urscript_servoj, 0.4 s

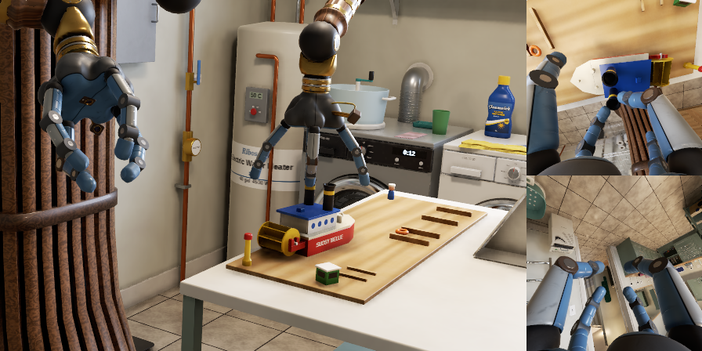R joints 97 92 -101 142 33 -75 63, 566 -543 279, 63 -39 -67, 74 3 68, 56, tips 0 -38 179, 38 0 179, 0 38 179, -38 0 179. L joints 37 107 -115 124 90 -60 -158, 535 125 149, 0 0 -100, 49 -87 0, 25, tips 0 22 179, 115 0 177, 1 -22 179, -115 0 177. Torso joints 411. Base. Camera 1259 -1305 498, -49 84 -22, 86 52 6
servoj([1.6926, 1.6026, -1.7668, 2.4711, 0.5826, -1.3029, 1.0997]) # right
rq_move(181) # right
set_thumb([0.000, -0.038, 0.179]) # right
set_index([0.038, 0.000, 0.179]) # right
set_middle([0.000, 0.038, 0.179]) # right
set_ring([-0.038, 0.000, 0.179]) # right
servoj([0.6525, 1.8635, -2.0156, 2.1697, 1.5756, -1.0467, -2.7522]) # left
rq_move(223) # left
set_thumb([0.000, 0.022, 0.179]) # left
set_index([0.115, 0.000, 0.177]) # left
set_middle([0.001, -0.022, 0.179]) # left
set_ring([-0.115, 0.000, 0.177]) # left
set_torso([0.411])
set_base([0.000, 0.000, 0.0000])

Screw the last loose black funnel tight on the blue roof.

servoj([1.6928, 1.6022, -1.7675, 2.4715, 0.5815, -1.3031, 1.1000]) # right
rq_move(182) # right
set_ring([-0.037, 0.000, 0.179]) # right
servoj([0.6618, 1.8694, -2.0037, 2.1766, 1.5794, -1.0493, -2.5042]) # left
rq_move(213) # left
set_thumb([0.000, 0.025, 0.178]) # left
set_middle([0.001, -0.026, 0.178]) # left
set_base([0.000, 0.000, 0.0002])
